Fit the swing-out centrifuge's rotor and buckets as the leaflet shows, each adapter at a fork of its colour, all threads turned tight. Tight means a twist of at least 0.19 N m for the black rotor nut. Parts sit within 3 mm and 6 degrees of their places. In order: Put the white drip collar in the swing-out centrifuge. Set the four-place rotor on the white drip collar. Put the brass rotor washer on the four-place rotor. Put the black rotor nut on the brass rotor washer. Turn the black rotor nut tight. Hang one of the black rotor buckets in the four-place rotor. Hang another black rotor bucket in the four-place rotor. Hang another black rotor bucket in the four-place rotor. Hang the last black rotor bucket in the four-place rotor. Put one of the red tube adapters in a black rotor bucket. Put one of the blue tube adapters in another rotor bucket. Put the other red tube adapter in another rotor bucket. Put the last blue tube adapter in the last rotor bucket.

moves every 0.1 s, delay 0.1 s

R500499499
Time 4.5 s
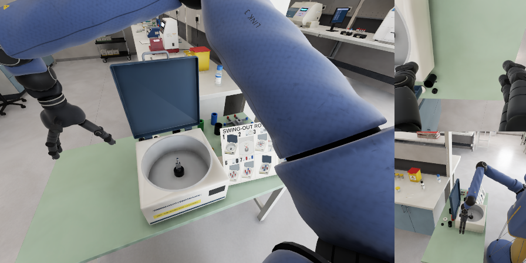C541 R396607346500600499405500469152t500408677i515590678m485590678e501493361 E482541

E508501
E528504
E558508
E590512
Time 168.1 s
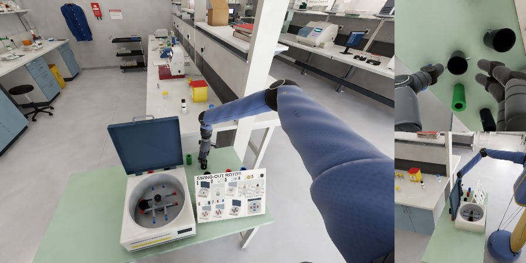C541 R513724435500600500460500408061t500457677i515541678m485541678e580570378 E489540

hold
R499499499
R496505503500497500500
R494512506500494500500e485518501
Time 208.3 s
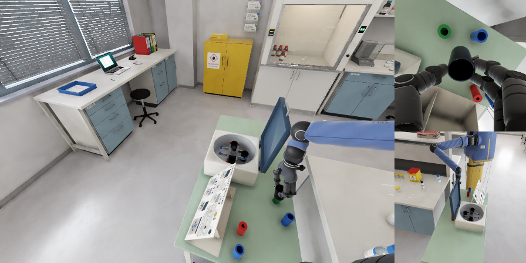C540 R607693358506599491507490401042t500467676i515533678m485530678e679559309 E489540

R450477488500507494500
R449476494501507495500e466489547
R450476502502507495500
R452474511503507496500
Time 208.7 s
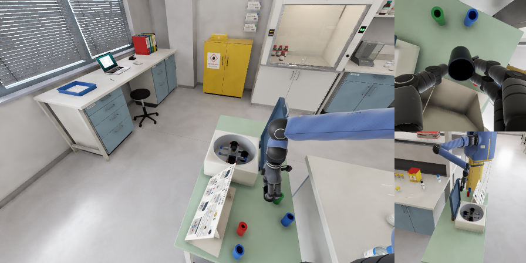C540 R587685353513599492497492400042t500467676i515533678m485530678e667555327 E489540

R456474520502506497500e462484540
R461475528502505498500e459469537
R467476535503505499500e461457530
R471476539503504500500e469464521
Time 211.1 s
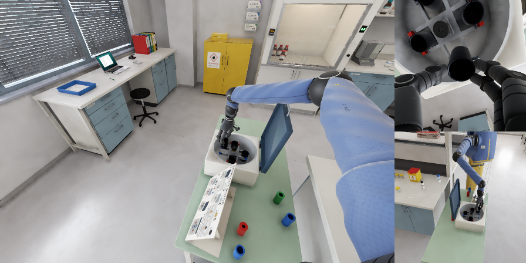C541 R548695455493600505427499431042t500467676i515533678m485530678e611561370 E489540

R501508504502500501500
R500502499
hold
hold
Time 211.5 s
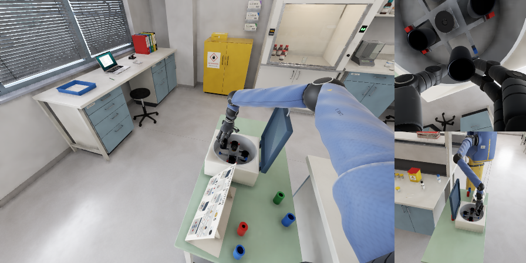C541 R548700459491599507427498432042t500467676i515533678m485530678e610566370 E489540

R498502495
R496507493
R496510494500499500500
R498510497
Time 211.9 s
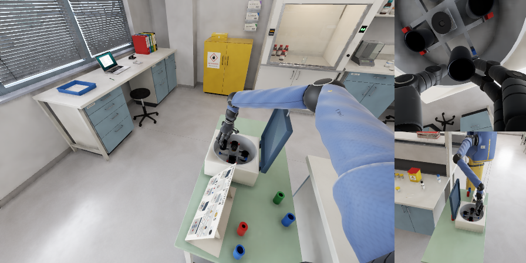C541 R547702458491599507427498432042t500467676i515533678m485530678e610567370 E489540

R499511498e490509503
R499513498
R499516499
R499521499
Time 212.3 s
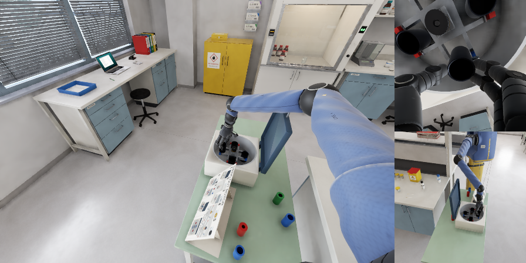C541 R547710457491599507427498431042t500467676i515533678m485530678e608571370 E489540

R499518499
R500514499
R500511499
R499509499
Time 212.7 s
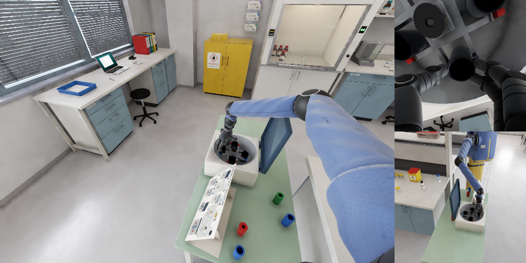C541 R547719457491599507427498431042t500467676i515533678m485530678e605577370 E489540

R499503499
hold
hold
hold
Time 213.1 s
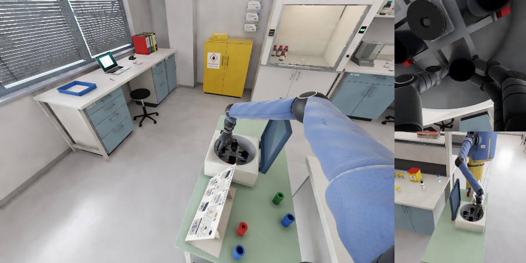C541 R547721458491599507427498431042t500467676i515533678m485530678e604579371 E489540

R499500498t500511497i500492498m500491497
Rt500504499i500497499m500497499
Rt500499500i500501500m500501500
Rt500498500i500502500m500502500
Rt500497500i500503500m500503500
Rt500495500i500505500m500504500
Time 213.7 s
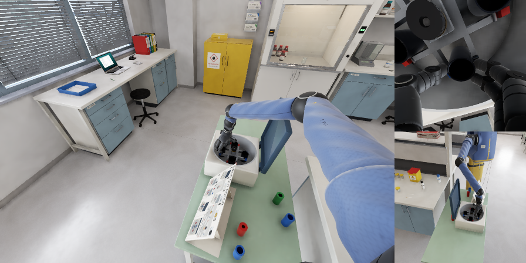C541 R547721458491599507427498431045t500465676i515534678m485532678e604579371 E489540

Rt500494501i500506501m500506500
Rt500494501i500506501
Rt500494501i500506501
Rt500497500i500506501
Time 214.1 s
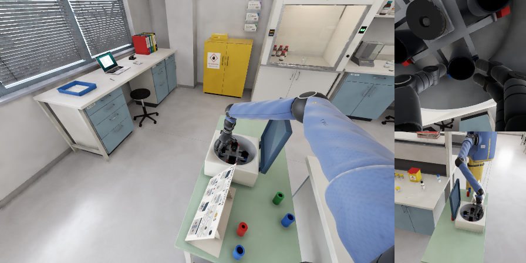C541 R547721458491599507427498431054t500461676i515538678m485537678e604579371 E489540

R499500498t500501500i500506501
hold
Ri500506501
hold
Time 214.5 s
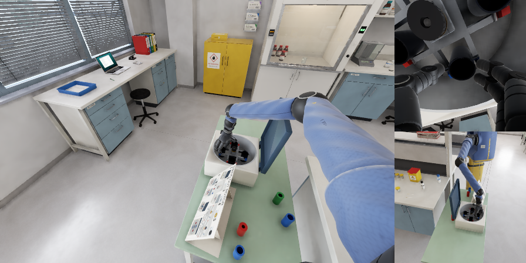C541 R547721458491599507427498431057t500459677i515539678m485538678e604579371 E489540

hold
R499489498i500503501
R499477499t500502500i500497500m500499500
R499464501i500495500e503479501
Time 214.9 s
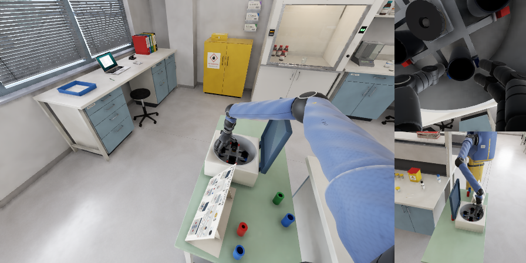C541 R547720457491599507427498431059t500460677i515544679m485538678e605578370 E489540

R499455502500499500500e503475502
R499448505500498499500i500499500e501474502
R499446507500498499500i500496500m500499500e499473502
R499444510500498499500
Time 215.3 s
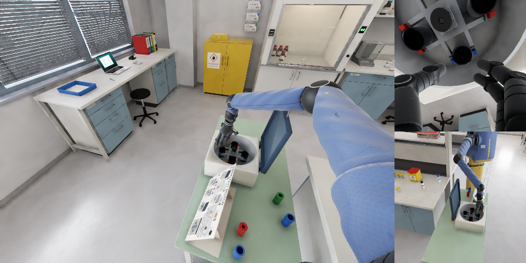C541 R547702459491599508428499430055t500461677i515540679m485538678e609566370 E489540

R500445512500498499500
R501446514500498499500
R502446514500498499500
R503445514500498499500
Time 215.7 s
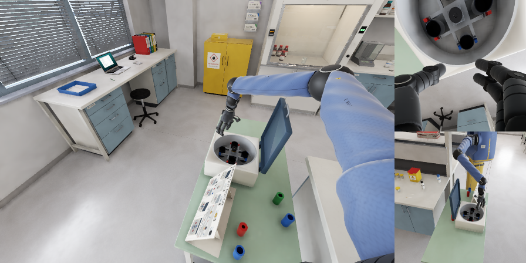C541 R547679465492599508430500428053t500461677i515537679m485537678e610554370 E489540

R505446514501497498500e488474503
R507447514501497498500e486473503
R509447514501497499500e486475503
R512447514501497499500
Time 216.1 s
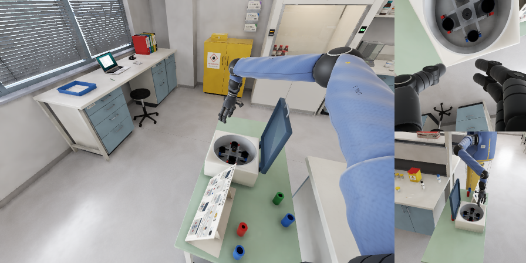C541 R550656471493599510433502425053t500461677i515537679m485537678e608541370 E489540

R516448513501497498500
R520450511500496498500
R523451510501496498500
R528454507501496499500
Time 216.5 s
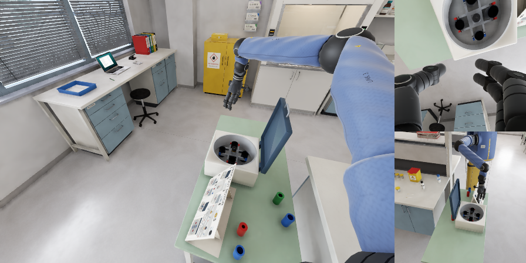C541 R557634478494599510438504422053t500461677i515537679m485537678e606530369 E489540

R534457504501496499500
R539462502501496499500e502484495
R543468498500496499500e504486494
R546473494500496500500
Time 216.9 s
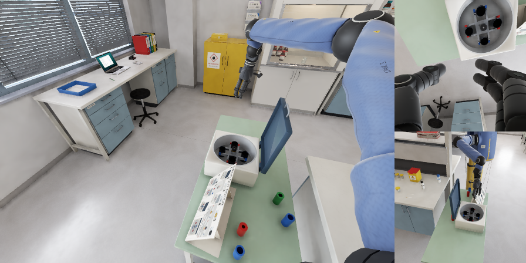C541 R572616481494599512443506418053t500461677i515537679m485537678e610520365 E489540

R549478491501496500500
R551484488501496500500
R551487487500496500500
R551491485500496500500
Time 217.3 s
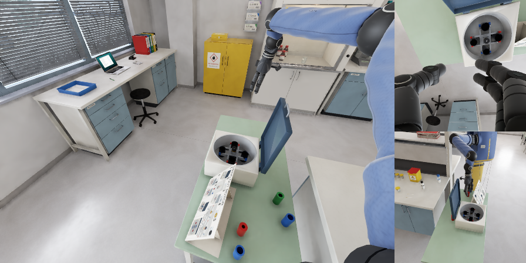C541 R594606478493599512448507415053t500461677i515537679m485537678e620516358 E489540

R550494484500496500500
R551498482500496501500e520503488
R551500482500497501500
R551502481501497501500
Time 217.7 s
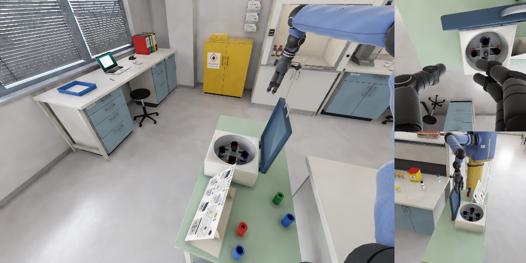C541 R616604473491599512454506412053t500461677i515537679m485537678e632515351 E489540

R550505480501496501500
R550507479500496501500
R548509479500497501500
R547512479500497501500
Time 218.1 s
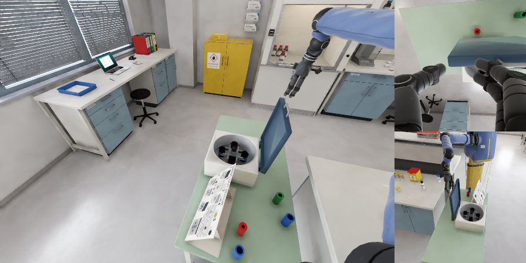C541 R639607465488598512459506409053t500461677i515537679m485537678e643518343 E489540

R547514478500497501500
R546517477500497501500e512513493
R545520477500497501500e511515493
R542523477501497501500e511518495
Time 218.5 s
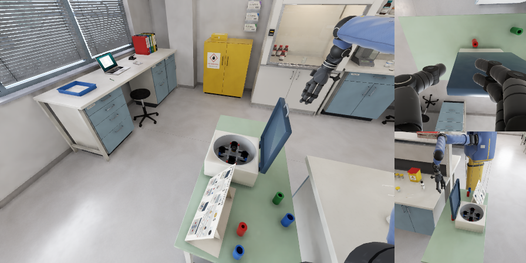C541 R660614457485598512463506407053t500461677i515537679m485537678e652523336 E489540

R539527477501497502500e509521498
R537531477500498502500e507522499
R531536478500498502500e507522498
R523542479501497502500e508527498
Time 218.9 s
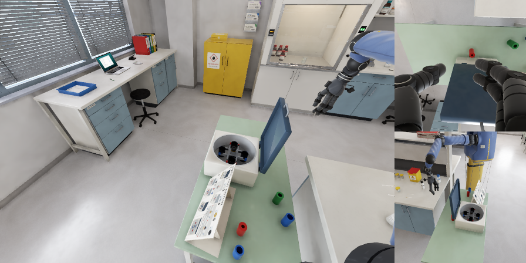C541 R678627448481598512467505406053t500461677i515537679m485537678e659530332 E489540

R515546481501498502500e507535500
R505549484500499502500e505535501
R494550488500499502500
R484549491500499502500
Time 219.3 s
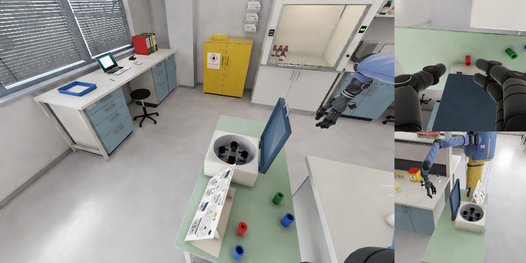C541 R686647441478597511470504405053t500461677i515537679m485537678e664541328 E489540

R478547494
R474546495501500502500
R471544497
R468543499501501502500
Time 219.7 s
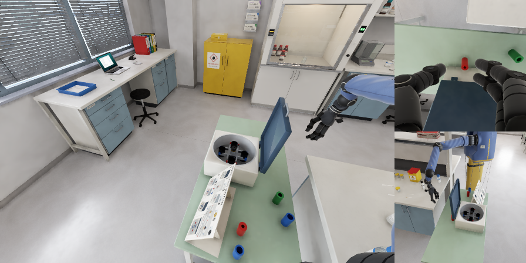C541 R677669439475596510471502404053t500462677i515537679m485537678e666551327 E489540

R466542501500501502500
R464541502
R462539503501500501500
R462538503501500501500
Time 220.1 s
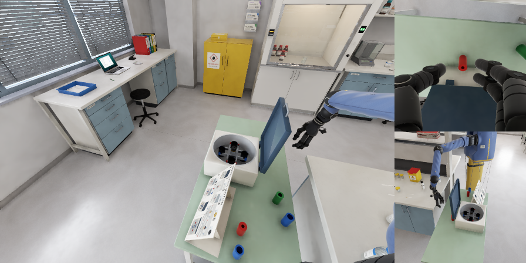C541 R663689440473596509470501405053t500462677i515537679m485537678e664559330 E489540

R462537504501501502500e484521518
R461537504e482521519
R461535504e482524518
R463533504500500501500e480528516
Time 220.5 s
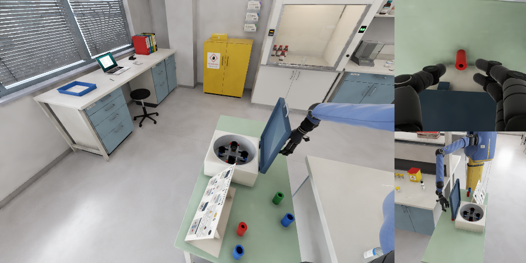C541 R647707442471595510470500405053t500462677i515537679m485537678e659568335 E489540

R467529504e480525516
R475523503501500501500
R483515502
R492507499
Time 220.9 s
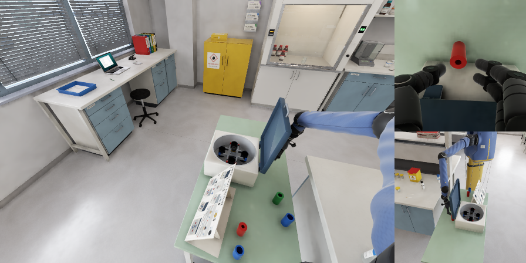C541 R633721443470595509470500405053t500462677i515537679m485537678e653576340 E489540

hold
hold
hold
hold
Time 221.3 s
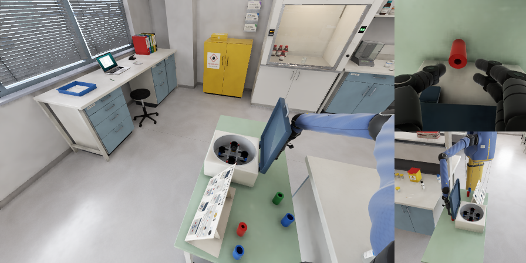C541 R631723444470595510470500405053t500462677i515537679m485537678e653578340 E489540

R498506502
R497514505500499500500
R495518505
R494518503
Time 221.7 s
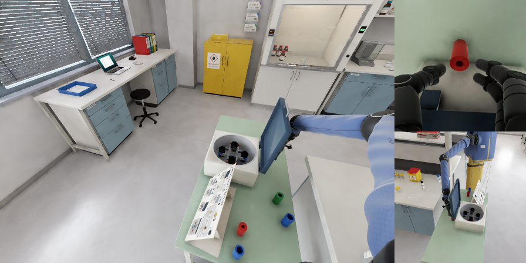C541 R631727446469595509471500404053t500462677i515537679m485537678e650580343 E489540

R494515501
R495512499
R497506499
hold
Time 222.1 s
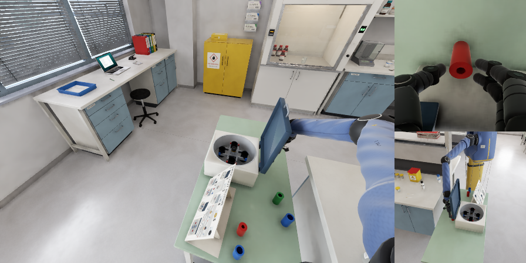C541 R629734446469595509471500404053t500462677i515537679m485537678e645586345 E489540

hold
hold
Rt500505500i500494500m500495500
hold
Rt500505500i500494500m500495500
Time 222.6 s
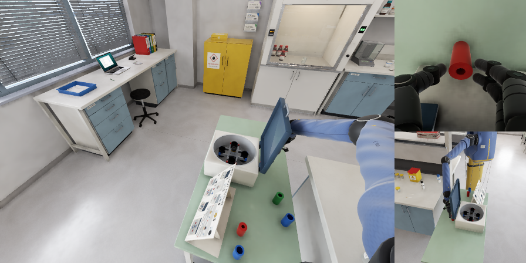C541 R629735446469595509471500404048t500464677i515534679m485535678e645586345 E489540

Rt500505500i500494500m500495500
Rt500505500i500494500m500495500
Rt500505500i500498500m500495500
Rt500500499i500499499m500495500
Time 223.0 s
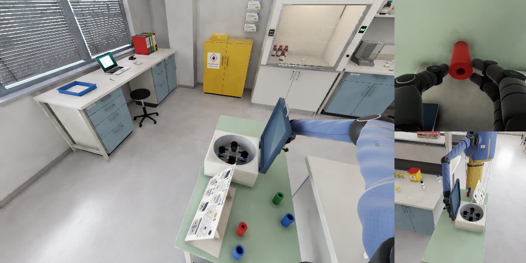C541 R629735446469595509471500404038t500468677i515529679m485529678e645586345 E489540

Rm500495500
Rm500495500
Rt500507499i500495499m500498499
Rt500514497i500491498m500495498
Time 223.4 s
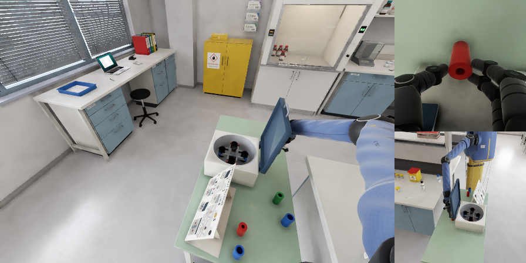C541 R629735446469595509471500404037t500467676i515529678m485525678e645586345 E489540

Rm500495498
R500496498i500491498m500493498
R501492498
R502488498i500490497m500492497
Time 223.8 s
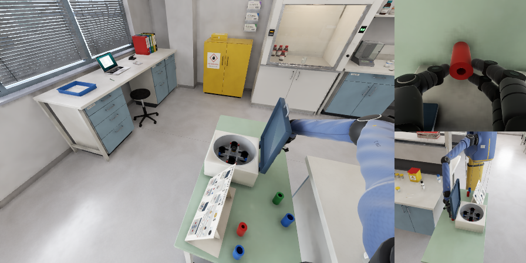C541 R629734446469595509471500404034t500470676i515529678m485526678e645586345 E489540

R503484497
R504483497t500511497i500489497
R504482497t500513496i500489497m500491497
R503487498t500514496i500487497m500490497
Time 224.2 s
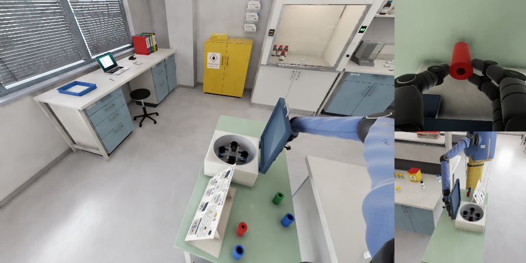C541 R631728446470595510471500404034t500470676i515529678m485525678e648583343 E489540

R501493498t500515495
hold
hold
R503488498500501500500
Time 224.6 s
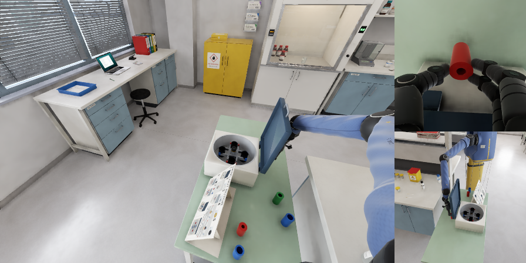C541 R631726445469595510471500404034t500471676i515529678m485525678e650581342 E489540

R508478497500502499500
R518468496500503499500
R524462496500503499500
R531458496500502498500
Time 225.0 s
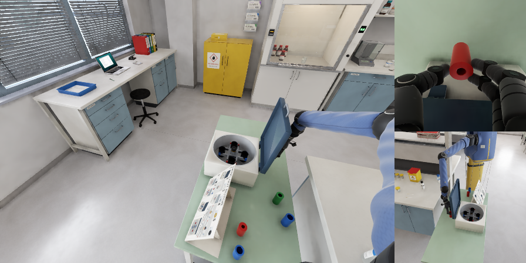C541 R637717445471595511467501405034t500471676i515529678m485525678e654576339 E489540

R533456497500501497500e507479496
R533455498501501497500e508479495
R533455499501501497500e506481495
R533455498501500498500
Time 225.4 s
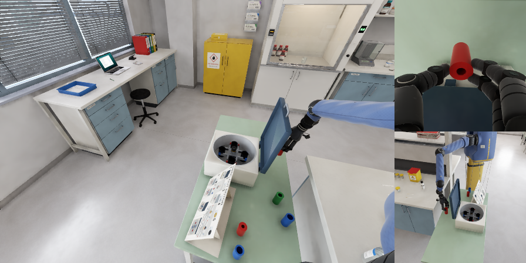C541 R652698444475596513465504406034t500471676i515529678m485525678e661565333 E489540

R533454499501500498500
R532453499501500497500
R531453500501500497500
R529452501501500497500
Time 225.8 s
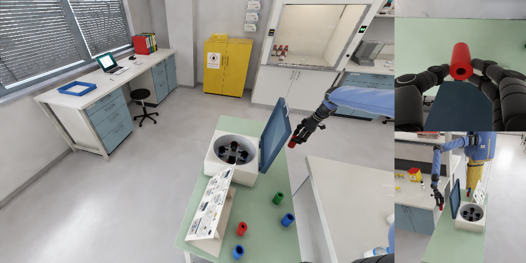C541 R666679445478596515465507406034t500471676i515529678m485525678e666556328 E489540

R528451502501500497500
R527450502501501497500
R525450502501501497500
R523449503501500497500
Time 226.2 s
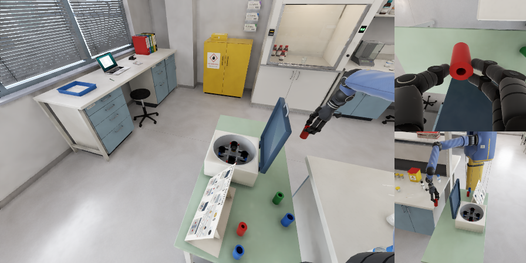C541 R679658446482597518465511407034t500471676i515529678m485525678e668549325 E489540

R520447505502500496500
R516445507502501496500
R512444508501502497500
R504444511501502497500
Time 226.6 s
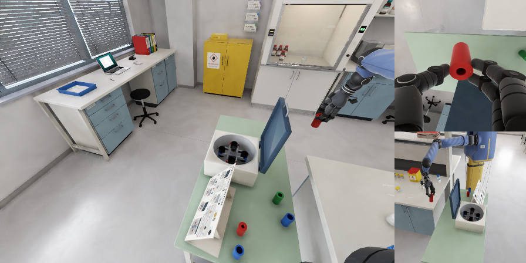C541 R688636449486597521465515408034t500471676i515529678m485525678e667541325 E489540

R496445514501502497500
R486448516501503497500
R476451518502503497500e479478519
R467457519501504498500
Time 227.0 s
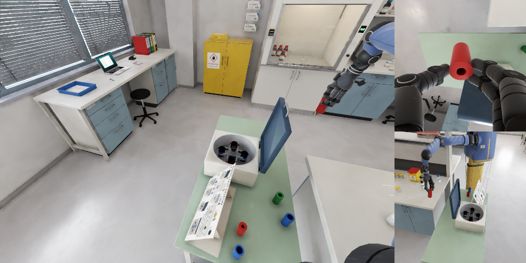C541 R686614456490597523461518410034t500471676i515529678m485525678e662531329 E489540

R461461519501505499500
R457468519501505499500
R455473518501505499500
R451477519501505500500
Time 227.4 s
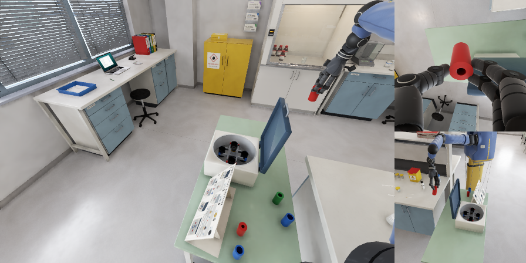C541 R670599465494596526456520413034t500471676i515529678m485525678e656523333 E489540

R450480518501505500500
R448484518501505500500
R448487517501506500500e474493522
R447490516500506501500e472494521
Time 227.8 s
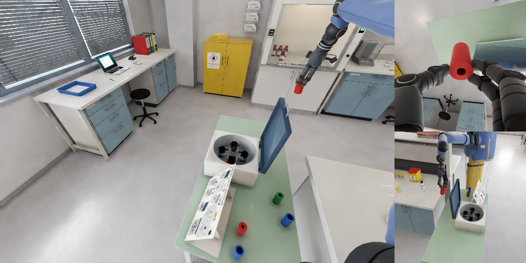C541 R648591474496596527449522417034t500471676i515529679m485525678e648519339 E489540

R447491516501506501500e472497523
R447494516501507501500e470496523
R447497515501508502500e470497523
R446499514500508502500
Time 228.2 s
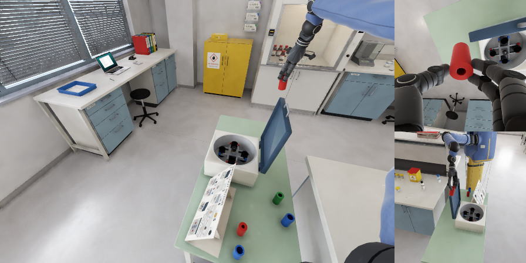C541 R626589481498596528440521423034t500471676i515529679m485525678e638515347 E489540

R447502514500508502500
R447506514501509502500e467501522
R447509513501510502500e465499521
R448511511501511502500e465505523
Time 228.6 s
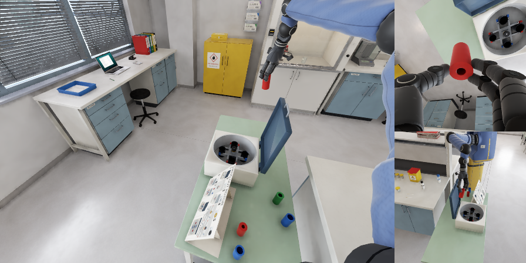C541 R603592488499596528429519432034t500471676i515529679m485525678e626514354 E489540

R448515510501512502500e466512523
R451522509500513502500
R455527507500514503500
R460534504501516504500
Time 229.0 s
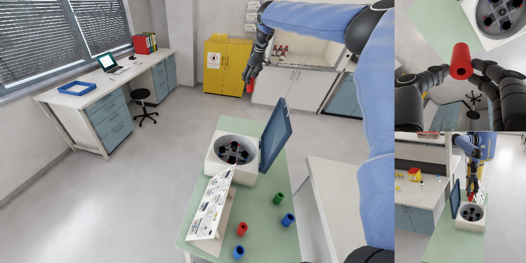C541 R581601493502596527417517447034t500471676i515529679m485525678e612516363 E489540

R468539501501518503500
R475541498500518503500
R481543496500518503500
R488546493501518503500e493528509
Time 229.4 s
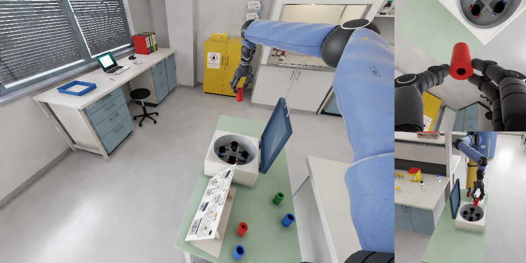C541 R569619494504596527405512471034t500471676i515529679m485525678e605526368 E489540

R493548491501518503500
R498548489501518503500
R501550488501518503500
R505551486501517503500
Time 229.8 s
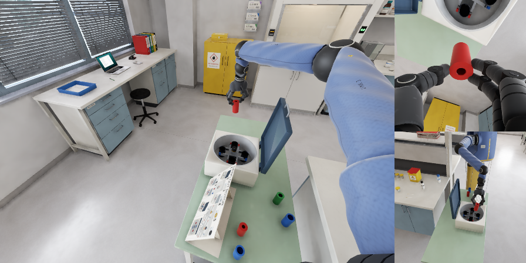C541 R567641491508596526400508499034t500471676i515529679m485525678e605538370 E489540

R507551486501517503500
R509550485501517503500e503533501
R510549484501516502500
R511549484502516502500
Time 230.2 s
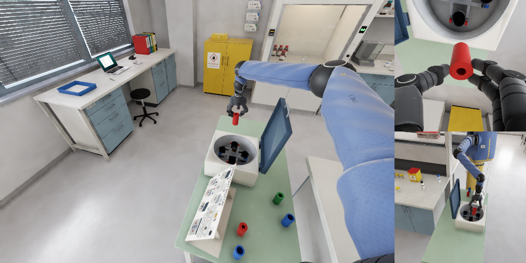C541 R570665485510597524403504525034t500471676i515529679m485525678e609552370 E489540

R512549484502515502500
R512545485501514501500
R509540486502512501500
R504531489502509501500
